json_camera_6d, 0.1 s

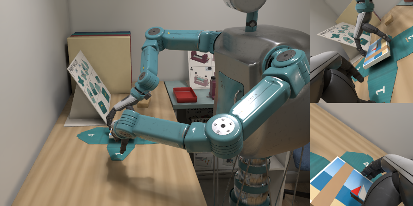R -134 99 1349, -2 98 20, -100 -2 1, 95, tips 15 -14 122, 21 96 125, 4 97 125. L -126 148 1160, -13 78 61, 38 61 -69, 27, tips 15 -18 124, 15 -76 125, 6 -43 74. Base. Camera 590, 0 -94 -34
{"right": {"position": [-0.134, 0.099, 1.349], "rotation": [-0.018, 0.198, -0.980, -1.000, -0.019, 0.015], "gripper": 0.095, "thumb": [0.015, -0.014, 0.122], "index": [0.021, 0.096, 0.125], "middle": [0.004, 0.097, 0.125]}, "left": {"position": [-0.126, 0.148, 1.160], "rotation": [0.915, -0.141, 0.379, 0.381, 0.613, -0.692], "gripper": 0.027, "thumb": [0.015, -0.018, 0.124], "index": [0.015, -0.076, 0.125], "middle": [0.006, -0.043, 0.074]}, "base": [0.000, 0.000, 0.000]}

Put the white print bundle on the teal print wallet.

{"right": {"position": [-0.135, 0.101, 1.351], "rotation": [-0.018, 0.198, -0.980, -1.000, -0.020, 0.014], "gripper": 0.080, "thumb": [0.014, -0.001, 0.124], "index": [0.021, 0.077, 0.126], "middle": [0.004, 0.087, 0.125]}, "left": {"position": [-0.126, 0.148, 1.160], "rotation": [0.915, -0.141, 0.379, 0.381, 0.613, -0.692], "gripper": 0.027, "thumb": [0.015, -0.017, 0.124], "index": [0.014, -0.076, 0.125], "middle": [0.006, -0.044, 0.074]}, "base": [0.000, 0.000, 0.000]}
